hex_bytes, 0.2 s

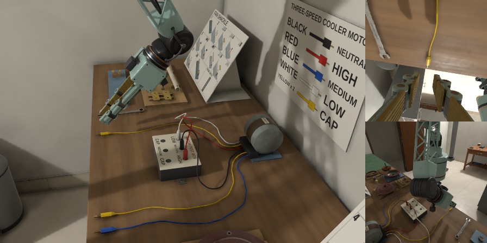R -243 565 934, -66 74 -11, 20 4 -98, 34. Camera 651, 0 54 84, 100 -1 0

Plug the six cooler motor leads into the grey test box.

8447F58677A972A830CEF
